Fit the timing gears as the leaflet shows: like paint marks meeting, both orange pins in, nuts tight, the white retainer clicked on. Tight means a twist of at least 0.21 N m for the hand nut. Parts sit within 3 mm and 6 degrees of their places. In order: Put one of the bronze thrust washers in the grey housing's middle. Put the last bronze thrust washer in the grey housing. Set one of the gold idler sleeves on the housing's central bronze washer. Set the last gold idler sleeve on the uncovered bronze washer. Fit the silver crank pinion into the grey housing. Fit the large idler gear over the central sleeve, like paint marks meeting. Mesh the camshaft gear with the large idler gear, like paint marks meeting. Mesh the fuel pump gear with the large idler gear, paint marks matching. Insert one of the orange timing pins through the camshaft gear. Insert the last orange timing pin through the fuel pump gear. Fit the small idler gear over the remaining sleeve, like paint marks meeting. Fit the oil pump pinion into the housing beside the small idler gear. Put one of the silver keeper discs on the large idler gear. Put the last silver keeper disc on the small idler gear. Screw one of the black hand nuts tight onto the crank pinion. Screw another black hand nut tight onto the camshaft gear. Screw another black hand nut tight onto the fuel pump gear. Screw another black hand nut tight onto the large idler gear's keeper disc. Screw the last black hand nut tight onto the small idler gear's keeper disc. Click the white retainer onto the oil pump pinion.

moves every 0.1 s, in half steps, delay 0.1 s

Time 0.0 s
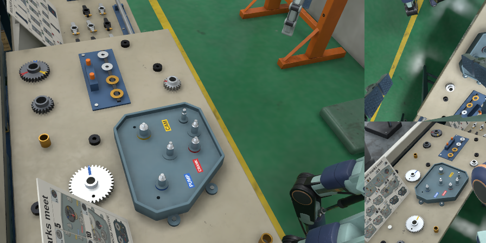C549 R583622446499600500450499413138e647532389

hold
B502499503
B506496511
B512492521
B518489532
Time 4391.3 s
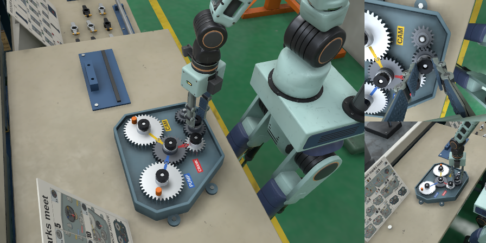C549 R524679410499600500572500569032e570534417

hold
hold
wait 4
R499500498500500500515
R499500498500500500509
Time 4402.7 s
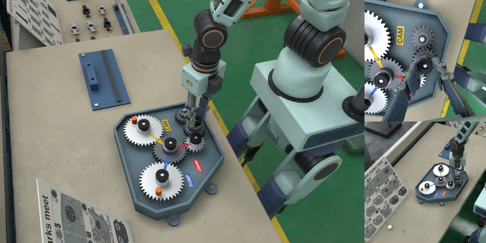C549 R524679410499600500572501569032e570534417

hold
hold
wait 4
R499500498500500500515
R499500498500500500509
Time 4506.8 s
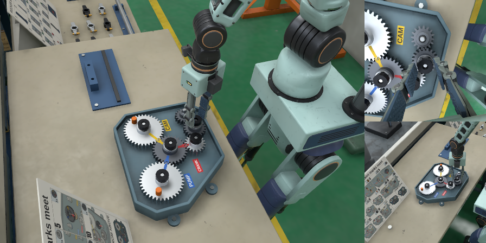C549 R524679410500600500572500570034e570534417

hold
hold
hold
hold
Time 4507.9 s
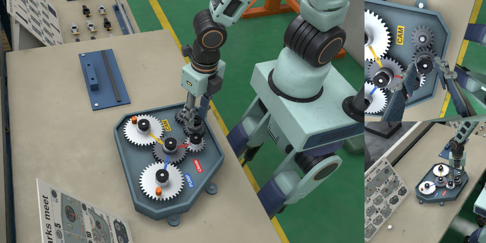C549 R524679410500600500572500570040e570534417

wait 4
R500500500500500500478
hold
hold
hold
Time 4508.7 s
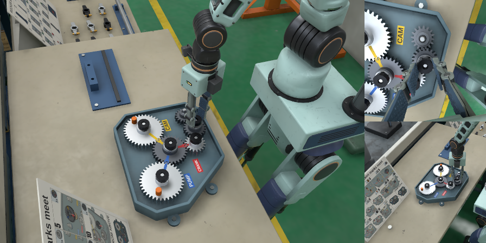C549 R524679410500600500572500570032e570534417

hold
hold
hold
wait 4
R500500500500500500515
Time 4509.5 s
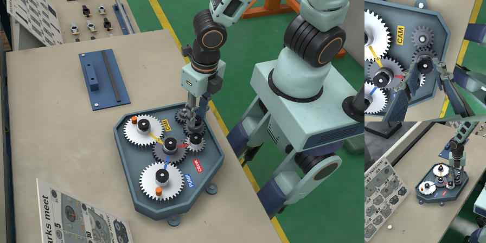C549 R524679410500600500572500570031e570534417

R500500500500500500509
hold
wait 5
R500500500500500500478
hold
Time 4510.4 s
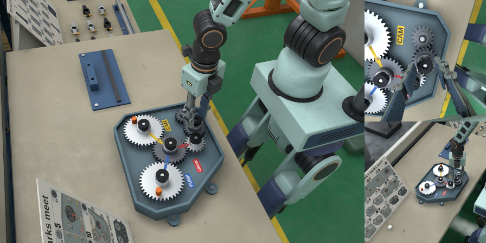C549 R524679410500600500572500570040e570534417

hold
hold
hold
hold
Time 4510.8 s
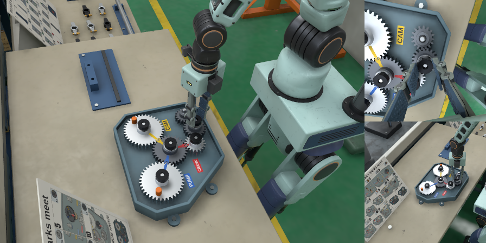C549 R524679410500600500572500570032e570534417

hold
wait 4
R500500500500500500514
R500500500500500500509
hold
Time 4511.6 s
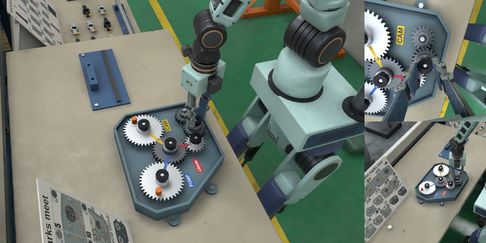C549 R524679410500600500572500570031e570534417

hold
hold
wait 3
R500500500500500500478
hold
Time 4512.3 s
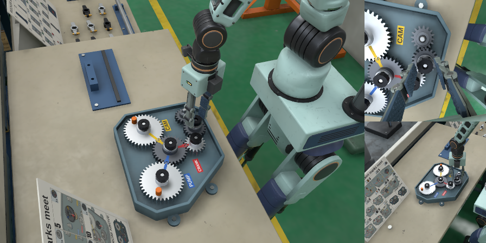C549 R524679410500600500572500570040e570534417

hold
hold
hold
hold
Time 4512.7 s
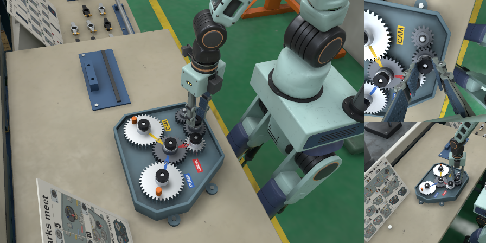C549 R524679410500600500572500570032e570534417

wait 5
R500500500500500500515
R500500500500500500509
hold
hold
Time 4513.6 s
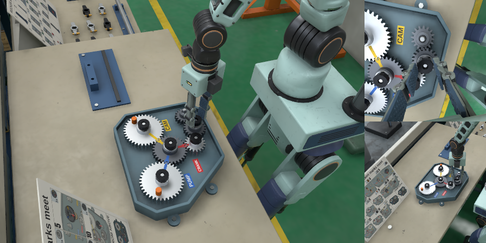C549 R524679410500600500572500570040e570534417

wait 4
R500500500500500500478
hold
hold
hold
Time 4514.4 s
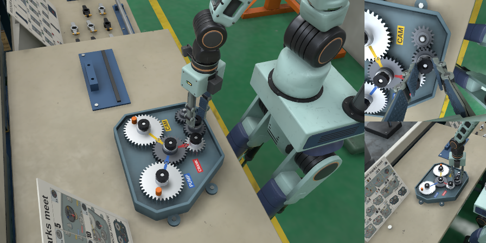C549 R524679410500600500572500570032e570534417

hold
hold
hold
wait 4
R500500500500500500514
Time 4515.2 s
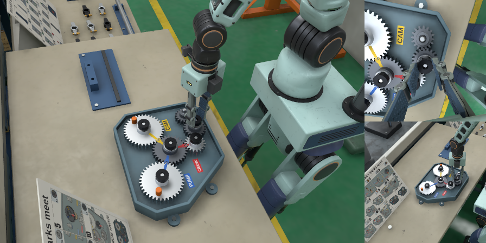C549 R524679410500600500572500570031e570534417

R500500500500500500509
hold
hold
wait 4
R500500500500500500478
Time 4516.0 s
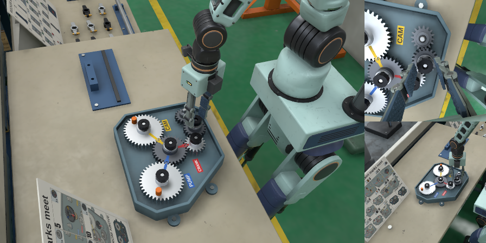C549 R524679410500600500572500570041e570534417

hold
hold
hold
hold
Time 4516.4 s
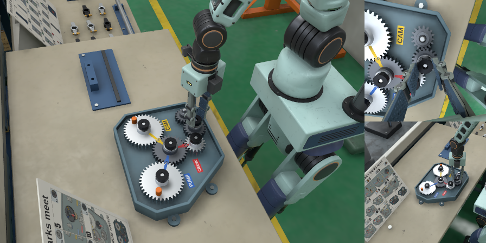C549 R524679410500600500572500570032e570534417

hold
hold
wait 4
R500500500500500500515
R500500500500500500509
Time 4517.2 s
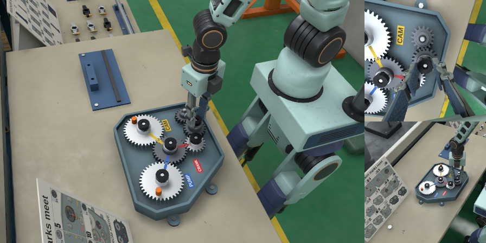C549 R524679410500600500572500570032e570534417

hold
hold
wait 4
R500500500500500500478
hold
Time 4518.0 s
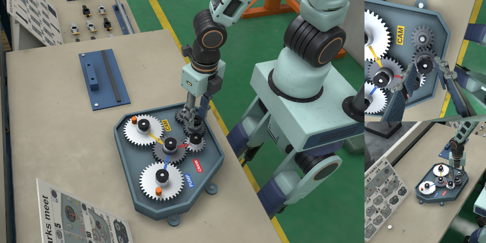C549 R524679410500600500572500570040e570534417

hold
hold
hold
hold
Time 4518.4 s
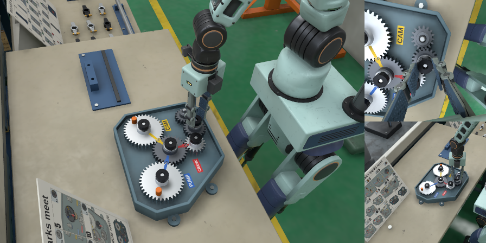C549 R524679410500600500572500570032e570534417

hold
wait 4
R500500500500500500514
R500500500500500500509
hold
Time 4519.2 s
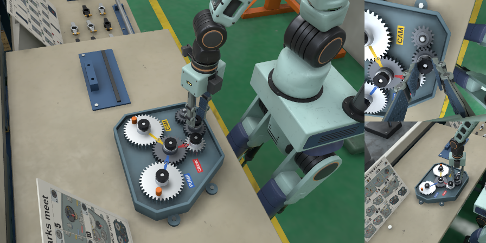C549 R524679410500600500572500570033e570534417

hold
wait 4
R500500500500500500478
hold
hold
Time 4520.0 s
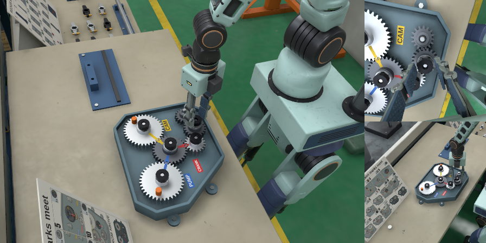C549 R524679410500600500572500570037e570534417

hold
hold
hold
hold
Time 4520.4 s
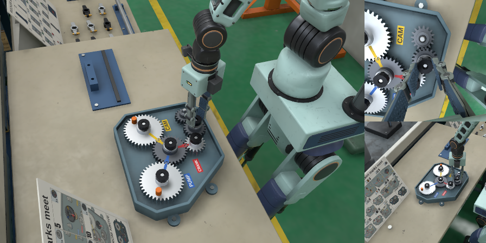C549 R524679410500600500572500570031e570534417

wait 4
R500500500500500500514
R500500500500500500509
hold
hold
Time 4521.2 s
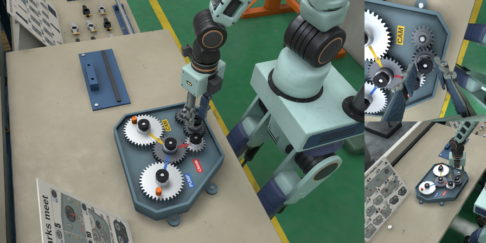C549 R524679410500600500572500570041e570534417

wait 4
R500500500500500500478
hold
hold
hold
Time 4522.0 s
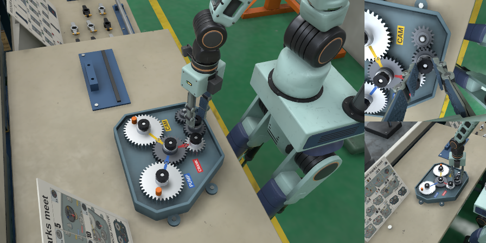C549 R524679410500600500572500570032e570534417

hold
hold
hold
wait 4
R500500500500500500514
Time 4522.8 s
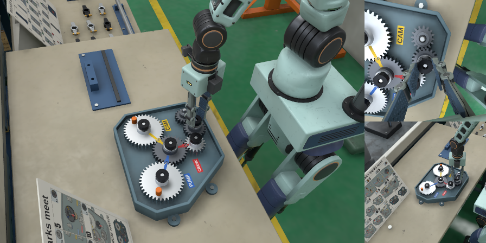C549 R524679410500600500572500570031e570534417

R500500500500500500509
hold
hold
hold
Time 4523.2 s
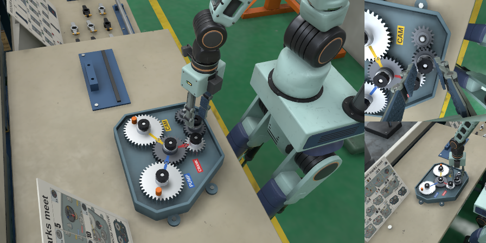C549 R524679410500600500572500570041e570534417

hold
hold
hold
R500500500500500500478
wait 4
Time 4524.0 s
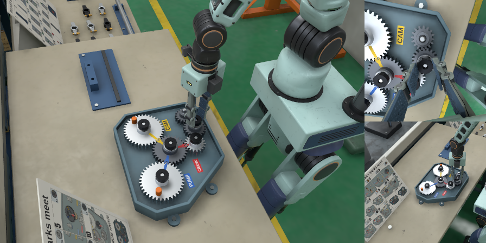C549 R524679410500600500572500570032e570534417

hold
hold
hold
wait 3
R500500500500500500515
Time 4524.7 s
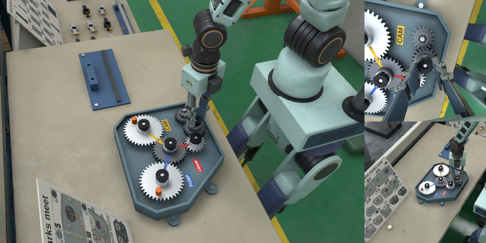C549 R524679410500600500572500570031e570534417

R500500500500500500509
hold
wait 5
R500500500500500500478
hold
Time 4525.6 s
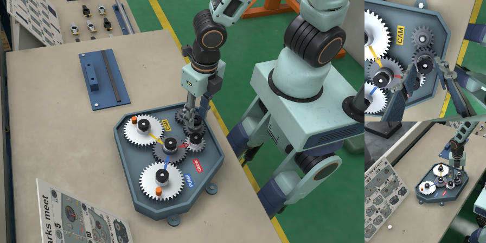C549 R524679410500600500572500570041e570534417

hold
hold
hold
hold
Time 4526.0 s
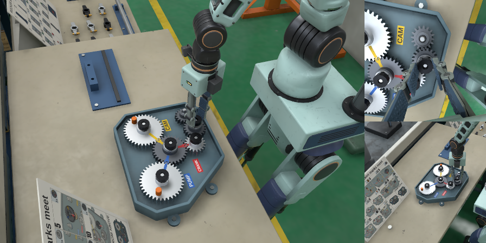C549 R524679410500600500572500570032e570534417

hold
hold
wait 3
R500500500500500500515
R500500500500500500509
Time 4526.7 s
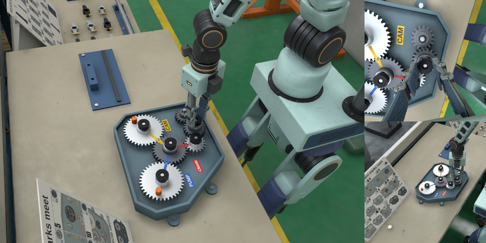C549 R524679410500600500572500570032e570534417

hold
hold
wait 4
R500500500500500500478
hold
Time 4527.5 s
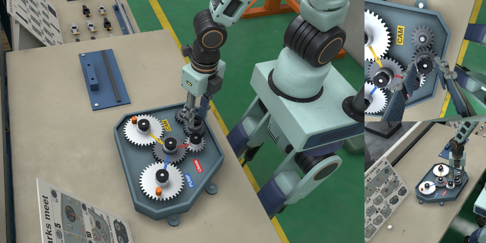C549 R524679410500600500572500570040e570534417

hold
hold
hold
hold
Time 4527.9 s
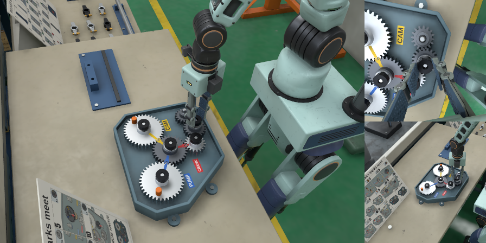C549 R524679410500600500572500570032e570534417

hold
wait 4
R500500500500500500515
R500500500500500500509
hold
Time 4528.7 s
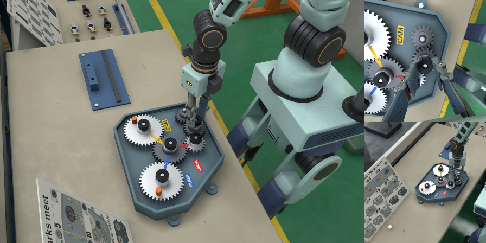C549 R524679410500600500572500570033e570534417

hold
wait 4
R500500500500500500478
hold
hold
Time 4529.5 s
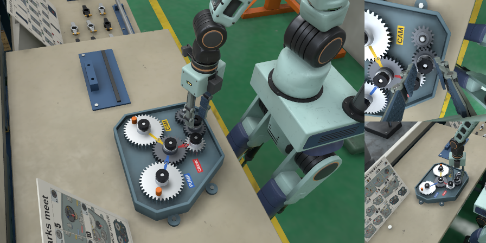C549 R524679410500600500572500570038e570534417

hold
hold
hold
hold
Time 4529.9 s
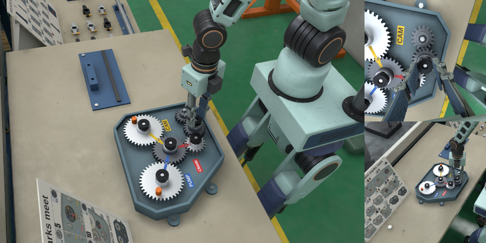C549 R524679410500600500572500570031e570534417

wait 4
R500500500500500500515
R500500500500500500509
hold
hold
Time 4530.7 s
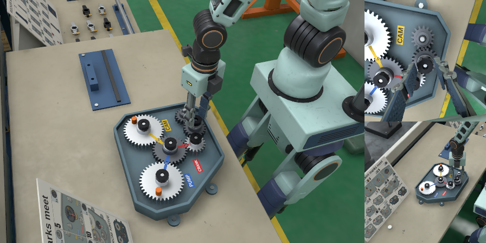C549 R524679410500600500572500570045e570534417

hold
hold
hold
hold
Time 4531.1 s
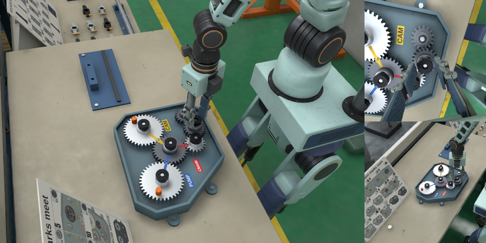C549 R524679410500600500572500570040e570534417

hold
hold
R500500500500500500478
hold
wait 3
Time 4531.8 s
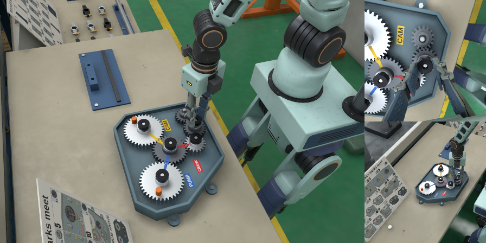C549 R524679410500600500572500570032e570534417

hold
hold
hold
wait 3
R500500500500500500514
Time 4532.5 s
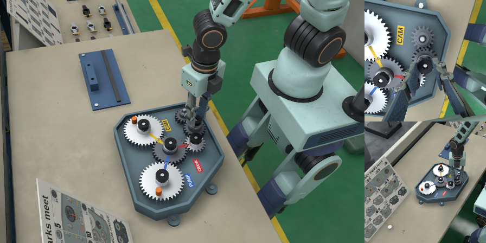C549 R524679410500600500572500570031e570534417

R500500500500500500509
hold
hold
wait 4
R500500500500500500478
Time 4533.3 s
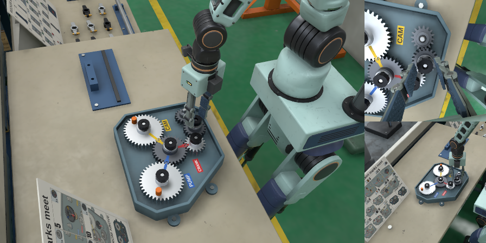C549 R524679410500600500572500570041e570534417

hold
hold
hold
hold
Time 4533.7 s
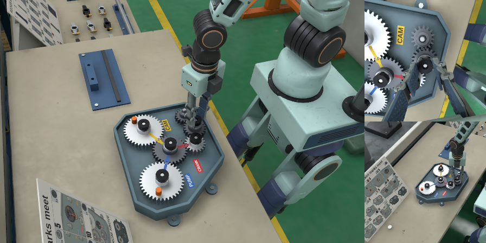C549 R524679410500600500572500570032e570534417

hold
hold
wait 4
R500500500500500500515
R500500500500500500509
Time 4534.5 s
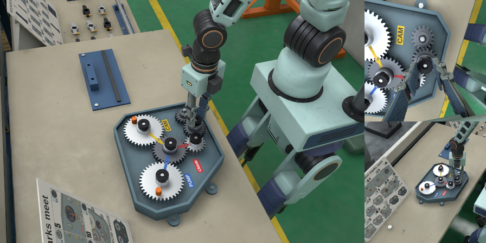C549 R524679410500600500572500570031e570534417

hold
hold
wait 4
R500500500500500500478
hold
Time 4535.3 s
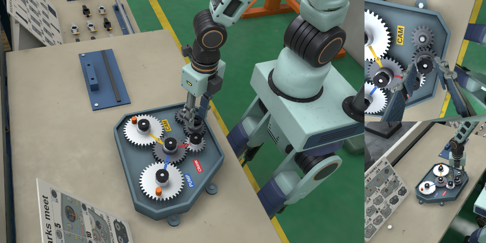C549 R524679410500600500572500570041e570534417

hold
hold
hold
hold
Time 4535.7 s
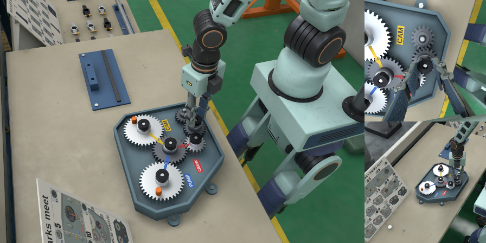C549 R524679410500600500572500570032e570534417

hold
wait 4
R500500500500500500515
R500500500500500500509
hold
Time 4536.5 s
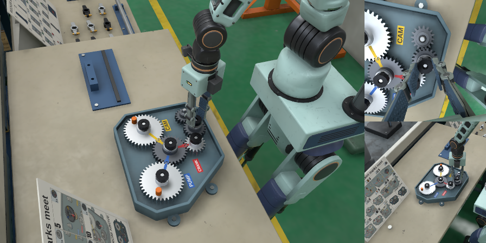C549 R524679410500600500572500570033e570534417

hold
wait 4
R500500500500500500478
hold
hold
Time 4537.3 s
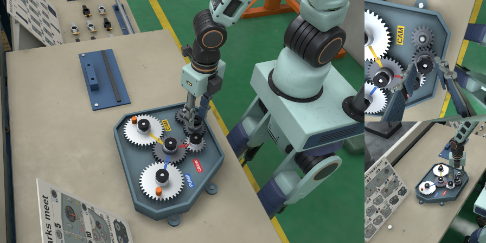C549 R524679410500600500572500570039e570534417

hold
hold
hold
hold
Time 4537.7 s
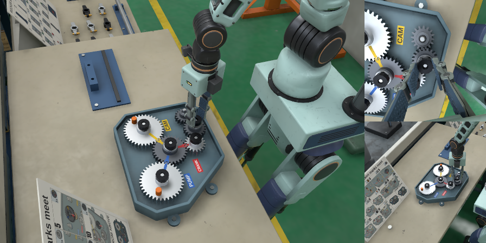C549 R524679410500600500572500570031e570534417

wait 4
R500500500500500500515
R500500500500500500509
hold
hold
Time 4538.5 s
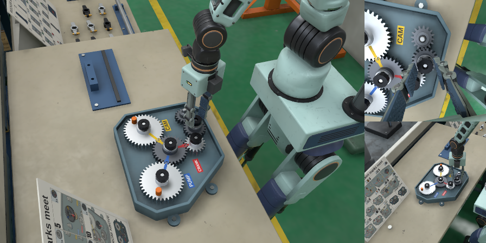C549 R524679410500600500572500570041e570534417

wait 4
R500500500500500500478
hold
hold
hold
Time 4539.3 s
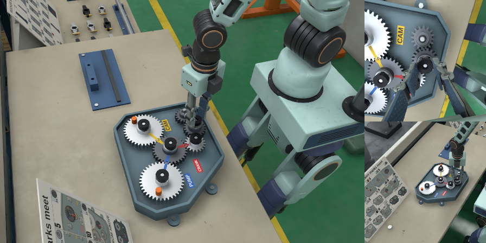C549 R524679410500600500572500570032e570534417

hold
hold
hold
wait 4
R500500500500500500515
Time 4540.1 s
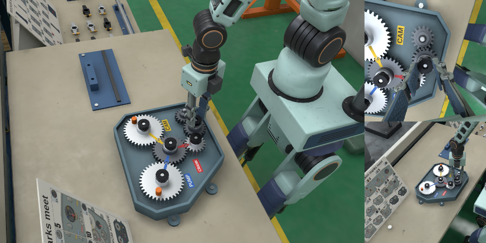C549 R524679410500600500572500570031e570534417

R500500500500500500509
hold
hold
hold
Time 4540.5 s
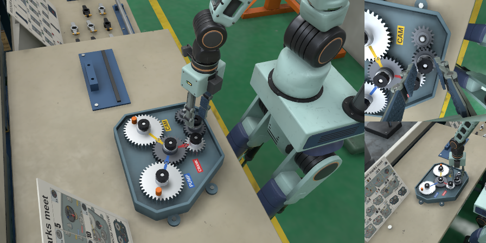C549 R524679410500600500572500570041e570534417

hold
hold
hold
R500500500500500500478
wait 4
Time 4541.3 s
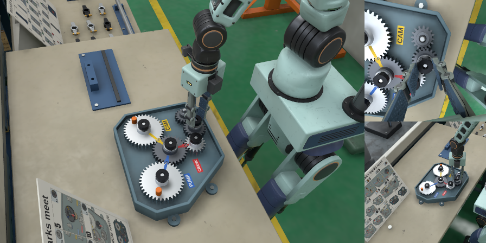C549 R524679410500600500572500570032e570534417

hold
hold
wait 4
R500500500500500500515
R500500500500500500509
